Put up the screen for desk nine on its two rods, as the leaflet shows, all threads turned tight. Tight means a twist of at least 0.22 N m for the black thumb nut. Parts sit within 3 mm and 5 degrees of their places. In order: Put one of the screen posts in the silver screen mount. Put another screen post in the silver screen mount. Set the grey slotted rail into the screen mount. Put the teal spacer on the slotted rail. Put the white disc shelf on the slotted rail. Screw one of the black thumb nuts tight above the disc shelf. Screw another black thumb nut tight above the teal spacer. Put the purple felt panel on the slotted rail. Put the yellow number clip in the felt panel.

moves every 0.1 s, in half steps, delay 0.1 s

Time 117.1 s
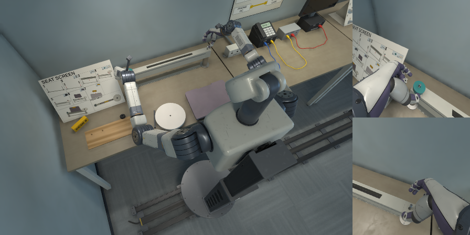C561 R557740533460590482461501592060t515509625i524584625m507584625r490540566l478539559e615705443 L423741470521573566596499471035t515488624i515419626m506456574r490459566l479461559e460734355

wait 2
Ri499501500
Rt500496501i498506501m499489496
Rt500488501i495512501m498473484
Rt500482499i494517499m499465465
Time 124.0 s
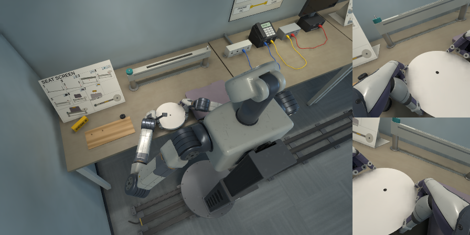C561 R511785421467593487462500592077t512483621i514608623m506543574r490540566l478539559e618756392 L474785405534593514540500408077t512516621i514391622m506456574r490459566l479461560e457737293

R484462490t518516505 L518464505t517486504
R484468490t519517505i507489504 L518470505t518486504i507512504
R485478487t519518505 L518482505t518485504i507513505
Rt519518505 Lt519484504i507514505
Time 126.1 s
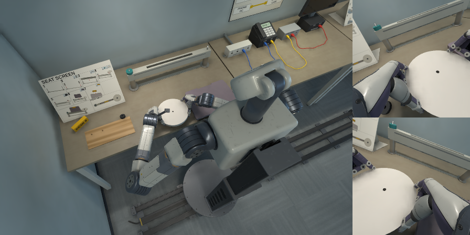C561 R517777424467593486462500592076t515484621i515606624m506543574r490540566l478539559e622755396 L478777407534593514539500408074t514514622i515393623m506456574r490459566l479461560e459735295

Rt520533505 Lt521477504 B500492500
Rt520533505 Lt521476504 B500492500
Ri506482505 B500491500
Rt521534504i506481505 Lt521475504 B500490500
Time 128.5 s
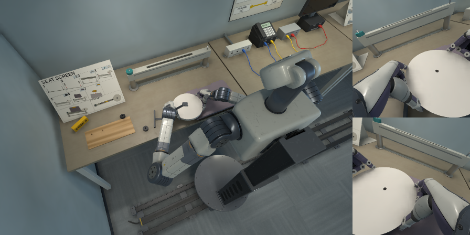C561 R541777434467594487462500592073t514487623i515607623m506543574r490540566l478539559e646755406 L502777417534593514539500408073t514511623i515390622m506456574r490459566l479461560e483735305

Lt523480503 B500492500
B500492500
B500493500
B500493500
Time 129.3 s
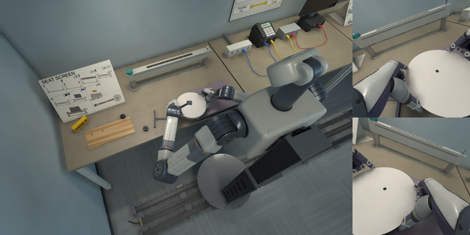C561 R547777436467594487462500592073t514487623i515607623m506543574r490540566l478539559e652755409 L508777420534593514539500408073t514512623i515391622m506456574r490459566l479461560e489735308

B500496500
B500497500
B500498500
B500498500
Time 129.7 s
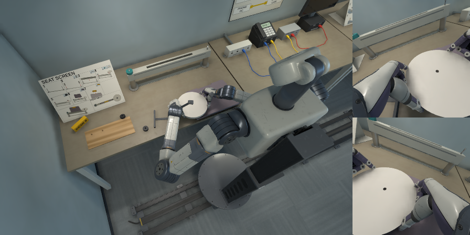C561 R549777437467594487462500592073t514487623i515607623m506543574r490540566l478539559e654755409 L510777420534593514539500408073t514512623i515391622m506456574r490459566l479461560e491735309

hold
hold
Li505518505 B500495500
Rt519528505 B500483500
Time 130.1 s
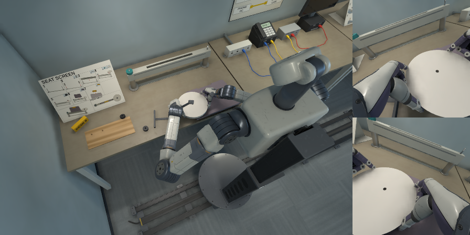C561 R549777437467594487462500592073t514487623i515607623m506543574r490540566l478539559e654755410 L510777421534593514539500408073t514512623i515391622m506456574r490459566l479461560e492735309

B500468500
Li506517505 B499455500
Lt522480503 B499448499
Ri506473506 B500450499
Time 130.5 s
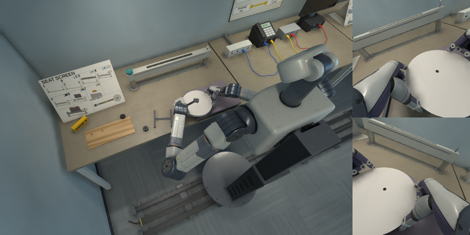C561 R559777442468594487462500592074t514486622i515606623m506543574r490540566l478539559e665755414 L521778425534593514539500408073t514513623i515392622m506456574r490459566l479461560e503735313

Rt520529505 B500460500
B500475501
hold
Rt520530505
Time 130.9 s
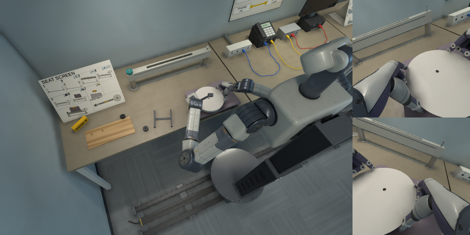C561 R577777449467593486462500592074t514485622i515605624m506543574r490540566l478539559e682755421 L539777433533593514539500408074t514513623i515392622m506456574r490459566l479461560e519735320

Lt521479504
Rt520531505
Ri507475505
hold
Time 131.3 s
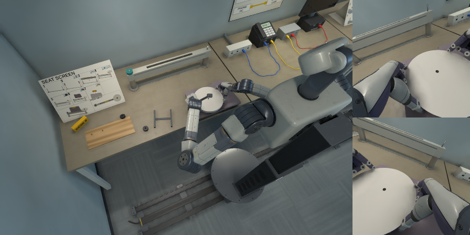C561 R576777449467594487462500592074t515485622i515605624m506543574r490540566l478539559e681755421 L537778432534593514539499408074t513513623i515392622m506456574r490459566l479461560e519735320

Rt520532504
hold
Ri506478505 Li507517505
Rt519532505 Lt523478504
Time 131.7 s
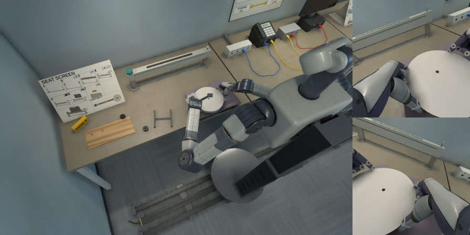C561 R576777449467594487462500593073t515485622i516603625m506543574r490540566l478539559e682755421 L538778432534593514539499408074t513513622i515392623m506456574r490459566l479461560e519735320

Ri506479504
R480492487t519533505i506480504 L522494509
R479488494i506480504 L521488516t523478504
R479480508t519532505 L519480531
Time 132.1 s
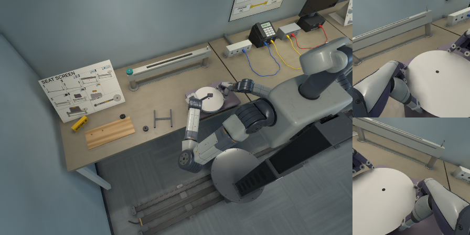C561 R576777449467594487462500593073t515486622i516603624m506543574r490540566l478539559e682755421 L538777432534593514539500408074t513513623i515392623m506456574r490459566l479461560e519735320

R478468528i506480504 L520470550
R477458549i506481504 L518458569
R476448565 L517448585t524477504
R475440572i505482504 L517442594
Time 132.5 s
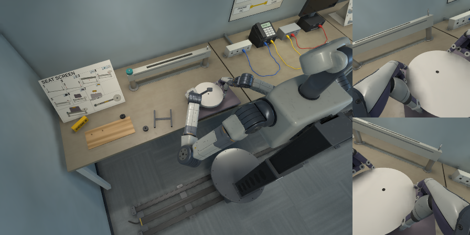C561 R576772458467594487462500593073t514486622i516604624m506543574r490540566l478539559e679753426 L537772441534593514539499408074t513513623i515392623m506456574r490459566l479461560e518737329

R475436577i505483504 L517438599
R476436578i505484504e466462559 L516436601
R478438578i505485504e468458558 L519438600504502498500
R481438580 L522436600
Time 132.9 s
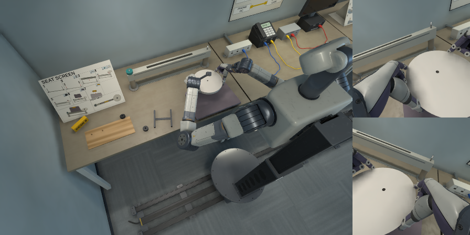C561 R574760477467593486462500592072t515486622i516604624m506543574r490540566l478539559e674746438 L535760460534593514539499408073t513513623i516392623m506456574r490459566l479461560e517739351

R485438579500500504500i505486503 L526438599
R487440579i505487503 L528440600i506517505
R490440580 L531440601
R493446581499500503500i505488503 L532446602t523478503
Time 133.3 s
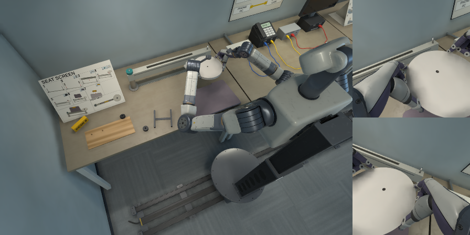C561 R575748497466593487462500593072t514487623i516605624m506543574r490540566l478539559e670737449 L535748480534593514538500408073t514512623i516391622m506456574r490459566l479461560e519735374

R492450584 L533452604
R491460587t519530504i505489503 L534460606
R490468589t519529504 L531468610
R489478588i505489503 L531476610t522479503i505517505
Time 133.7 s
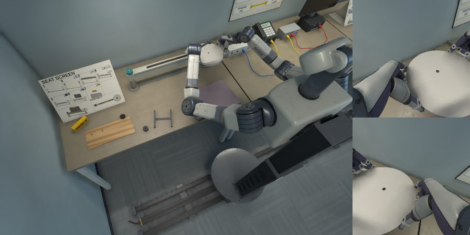C561 R577739517466593486462500593071t514488623i516606624m506543574r490540566l478539559e666726458 L537739500534593513538500407073t516512623i516391622m506456574r490459566l479461560e525726394

R488488581i505489503 L531488601504500498500i504518505
R487498569t519527503 L529496588t521479503
R484506545i505490503 L527506565504500498500
R481510525502502504500t519526503 L525510543
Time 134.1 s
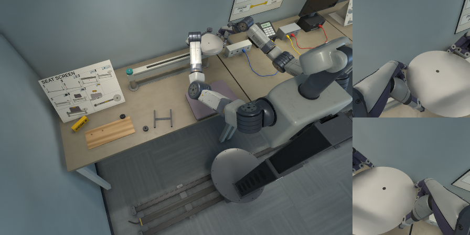C561 R579738537467593486462501593070t515490624i516607623m506543574r490540566l478539559e660715464 L539737520534593513537500407073t516512623i516391622m506456574r490459566l479461560e534713411

R480512505t518525503 L525514524t520480503i504517505
R479510493t518524503i504490503 L524510513
R477504489t518523503i504490503 L523504507
Rt518522503 Lt519480503i503518505
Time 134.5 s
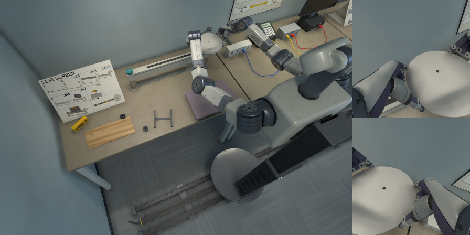C561 R579742542466593486463500593070t515491624i516607623m506543574r490540566l478539559e658713464 L539741526534593514537500407073t516512623i516391622m506456574r490459566l479461560e538710415

Ri504491503
Rt518521503
Lt519481503
Rt518520503i503491502
Rt518519503 Lt518482503
Ri503492502
Rt517519503 Lt518483503
Rt517518503 Li505517505
R480494487502500499500t518518503 L522500505502500495500t518483503
R480494487505500496500t518517503i504493502 L522506505505500491500t517484503
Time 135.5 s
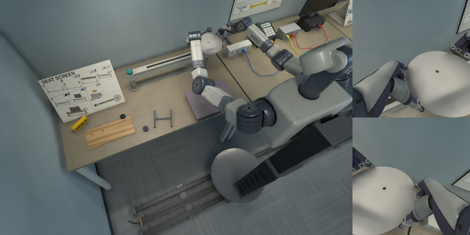C561 R579742542466593487463500593070t514490624i515607623m506543574r490540566l478539559e658713464 L539741526534593514537500407073t515512623i515392622m506456574r490459566l479461560e538711415

R480496487505500496500 L522510505506500490500
R480500485i504494502 L522508505
R480504487t518516503 L521504506t517485503
R481504489t517516503i504494502 L521502506t516485503
